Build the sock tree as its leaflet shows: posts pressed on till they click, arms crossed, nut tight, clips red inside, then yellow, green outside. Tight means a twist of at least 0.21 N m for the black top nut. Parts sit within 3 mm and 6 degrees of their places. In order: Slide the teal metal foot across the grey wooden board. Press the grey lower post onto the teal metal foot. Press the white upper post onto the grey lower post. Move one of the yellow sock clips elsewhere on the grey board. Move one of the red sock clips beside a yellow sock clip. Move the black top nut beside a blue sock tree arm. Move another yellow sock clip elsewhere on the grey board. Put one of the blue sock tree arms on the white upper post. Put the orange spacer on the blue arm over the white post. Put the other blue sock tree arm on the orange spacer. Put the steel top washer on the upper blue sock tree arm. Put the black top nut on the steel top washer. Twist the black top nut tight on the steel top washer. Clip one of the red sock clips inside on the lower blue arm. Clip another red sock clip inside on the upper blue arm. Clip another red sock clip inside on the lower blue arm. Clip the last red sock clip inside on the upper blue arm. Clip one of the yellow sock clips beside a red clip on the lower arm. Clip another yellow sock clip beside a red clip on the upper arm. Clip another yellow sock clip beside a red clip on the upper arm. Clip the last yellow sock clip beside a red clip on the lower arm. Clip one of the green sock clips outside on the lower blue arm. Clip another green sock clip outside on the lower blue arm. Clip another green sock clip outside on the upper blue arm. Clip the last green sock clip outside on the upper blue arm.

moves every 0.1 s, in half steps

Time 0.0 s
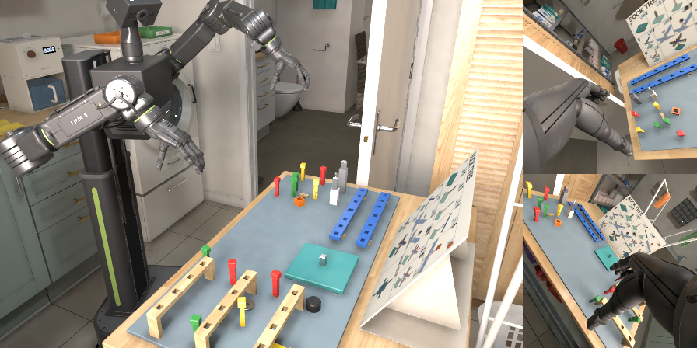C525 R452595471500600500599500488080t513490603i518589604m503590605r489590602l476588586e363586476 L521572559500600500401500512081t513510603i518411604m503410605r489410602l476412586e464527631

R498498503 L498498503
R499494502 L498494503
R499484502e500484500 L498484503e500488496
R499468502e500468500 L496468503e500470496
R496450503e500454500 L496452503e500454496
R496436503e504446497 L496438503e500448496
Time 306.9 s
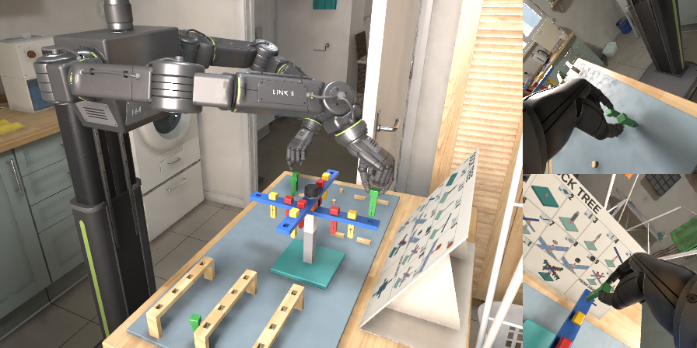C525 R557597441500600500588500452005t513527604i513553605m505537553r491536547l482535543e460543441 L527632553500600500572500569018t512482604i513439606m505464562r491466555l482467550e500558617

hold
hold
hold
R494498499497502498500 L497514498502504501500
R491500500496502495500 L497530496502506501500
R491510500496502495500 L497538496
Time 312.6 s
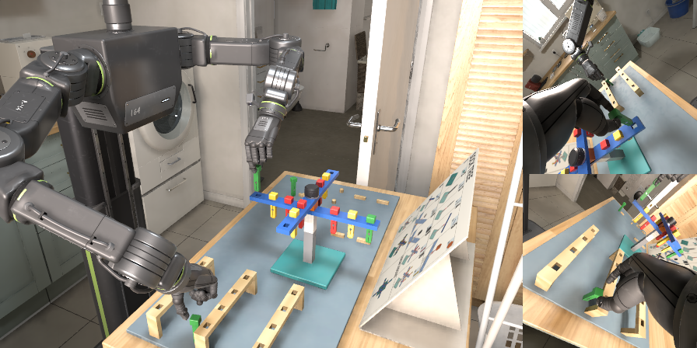C525 R467632397500600500552500586015t513519604i513559605m505536562r492534555l482533550e393561402 L496597471500600500547500588005t513474604i513450605m506462553r492464547l481465543e517547564

R503498506 L501500507
hold
hold
hold
R497512501500502500500t500498500i500502500 L501510503
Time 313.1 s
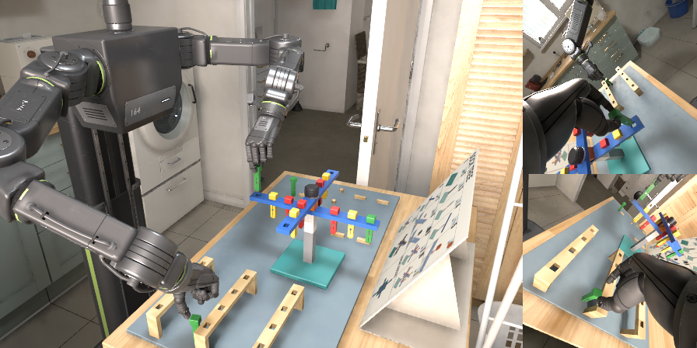C525 R467632398500600500552500586016t513519604i513559605m505536562r492534555l482533550e394561402 L497597472500600500547500588005t513474604i513450605m506462553r492464547l481465543e517548565

R497526501t500497500 L503522504499498502500
R497534501 L503534504
R499532502500502500500 L503538504
R499522502 L501546503
L498552503
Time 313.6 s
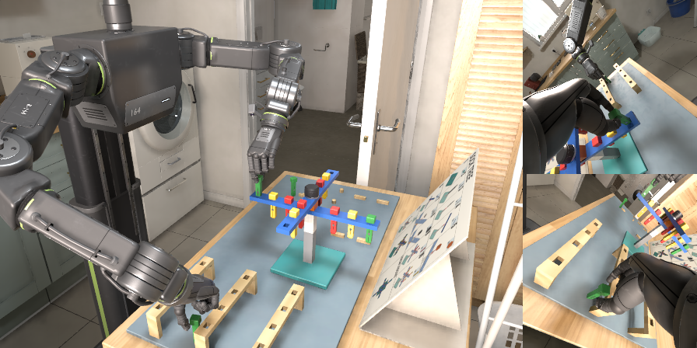C525 R467639397500600501553500585019t513517604i513561605m505537562r492534555l482533550e395564402 L497605472499600500547501588005t513474604i513450605m506462553r492464547l481465543e517551565

L498554503
L498552503
L498536503
hold
hold
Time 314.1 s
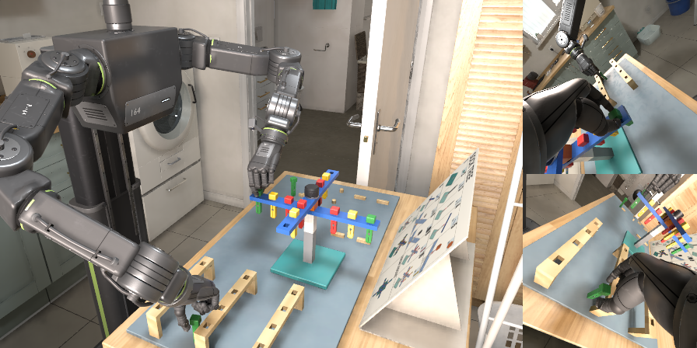C525 R467639397500600500553500585019t513517604i513561605m505537562r492534555l482533550e395564402 L497613472499600500547501588005t513474604i513450605m506462553r492464547l481465543e516557565

hold
hold
R499500502t500503500i500497500 Lt501491498i501508498
Rt500506500i500495500 L499496502t500497499i500503499
L499494502t500501500i500499500
Rt500505500i500495500 L499488502t500502500e501488498
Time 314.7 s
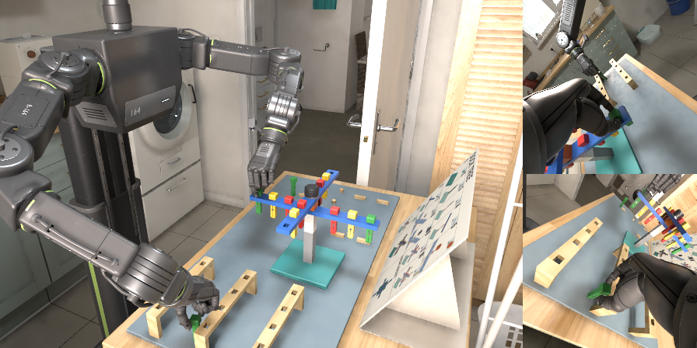C525 R467639397500600500553500585013t513521604i513557606m505537562r492534555l482533550e396564402 L497612472499600500547501588006t513475604i513449605m506462553r492464547l481465543e516557564

Rt500504500i500495500 L498468503500498500500t500502500i500498500
Rt500504500i500495500 L500448509500492500500t500502500i500498500
Rt500504500i500494500 L509454533500480500500t500505500i500494500m500500501r500501501l500500501
R498494503t500504500 L522474563500466500500t500505500i499493500m500499503r500502503
R498476503t500503499i501495498 L533504592500458500500t500504500m500501506r500501505l501502504
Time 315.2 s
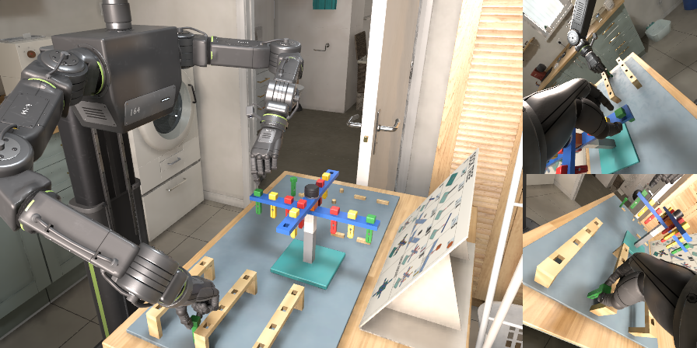C525 R467639397500600501553500585006t513525605i513552606m505537562r492534555l482533550e396564403 L499606477499600500535501594016t512480604i513442605m506462555r492466549l481465544e517551570

R500454504498502499500t500508497i501492496m500500498r500500498l500500498 L539526611500454500500i500497500m500500505l501503504e490496616
R500434504498512499500t501512496i502488495m500500497 L541540619500454500500r500500502l501501504e482500618
R500424504500526500500i502489496r500500497l501500498 L541548624500454500500t500501500m500500502r500500502l500500503
R503424504500536500500m500500497l501501498 L541550624502454501500
R508428507501544498500r500500498 L543552625502454501500m500501503r500500502
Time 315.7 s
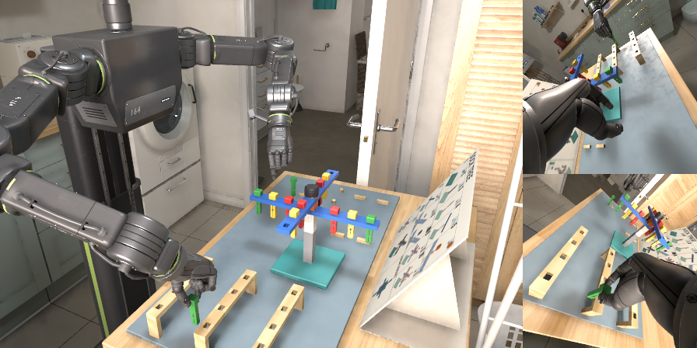C525 R467626397500600499565500576005t513526604i514550605m506537558r492534552l482534547e389559401 L508614501499600499503501600018t512482604i513440605m506463560r492466553l482467549e513552595

R519434511501546498500m500500497r500500498l500500498 L544550623502454501500r500500502l500500501
R526440515501548498500 L545552624501454498500
R534444517500548500500i501490497m500500497r500500498l500500498e490472497 L544552623501454498500
R539448520500548500500 L544552623501454498500r500500501
R543450522500548500500m500500498r500501498l500501498 L542550622503454499500
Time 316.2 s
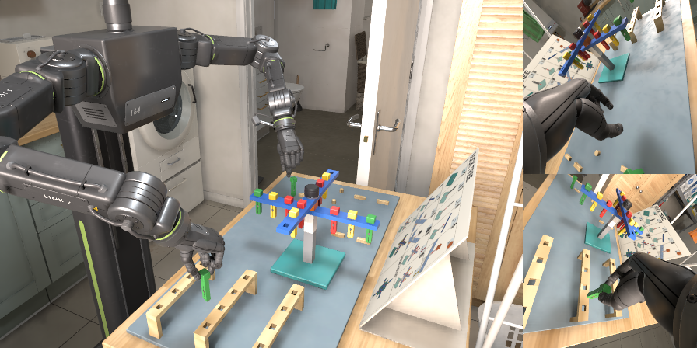C525 R474614400500600499586501550005t513526604i513551605m506537555r492534550l482534545e384553401 L518625526500600499470501595018t512482604i513440605m506463562r492466555l482467550e501555617

R545450523501546498500 L542548617503456499500
R546450524501546498500 L536540600500462500500
R547452522501548498500m500501499r500501499l500501499 L527532579500470500500
R549452523500548500500 L516520550
R549452523501548498500 L507510524501490498500
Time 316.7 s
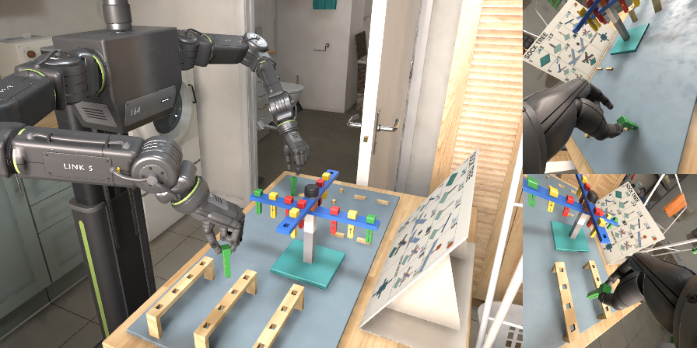C525 R484604405499600500598501519005t513526604i513551605m506538553r492535548l482535543e387550400 L524632544500600499449500586018t512482604i513440605m506463562r492466555l482467550e492554627

R551452524501548498500
R548454525501548498500
R550456526500548500500
R547456526500548500500
R548458529498548499500
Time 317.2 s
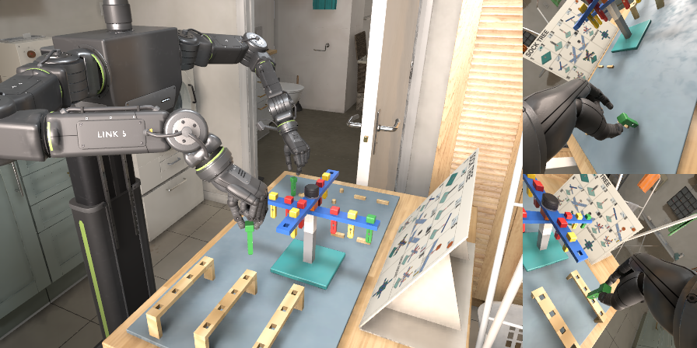C525 R494595410499600500599501485005t513526604i513551605m506538553r492535548l482535543e396548400 L524632544500600500448500586018t512482604i513440605m506463562r492466555l482467550e491554628

R547460531498548499500
R547464531498548499500
R546466533499548497500e572484510
R543472538499548497500e574482516
R540480543499548497500e580476522
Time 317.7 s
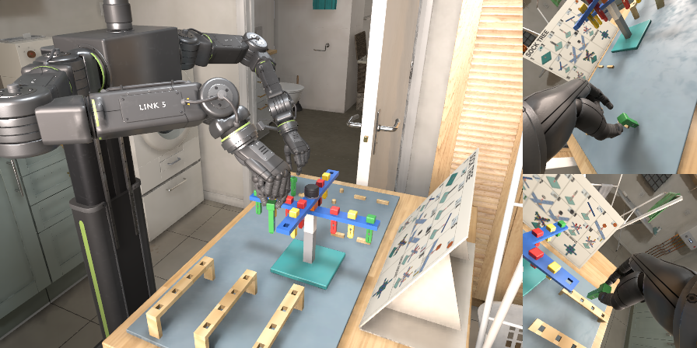C525 R503589415500600500590500456005t513527604i513551605m506538553r492535548l482535543e410545402 L524632544500600500448500586018t512482604i513440605m506463562r492466555l482467550e491554628

R536490550500548500500e582474525
R532500554500546500500e579470530
R525504550500538500500e570472530 Le504498497
R517506539498530499500e553476525
R510500524
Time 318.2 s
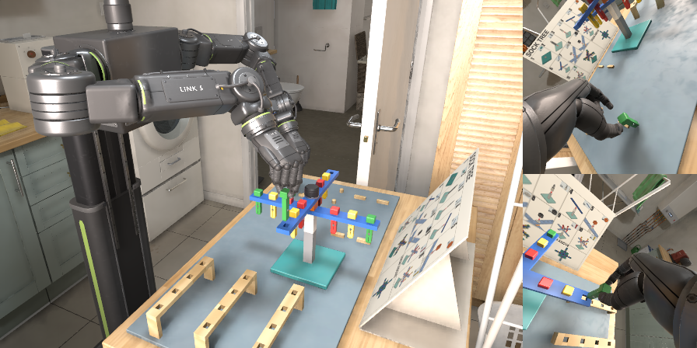C525 R510589426500600500571500430005t513527604i513551605m506538553r492535548l482535543e424539407 L524632544500600500448500586018t512482604i513440605m506463562r492466555l482467550e491554627

hold
R499498502500504500500
R497500501
hold
R497500501
hold
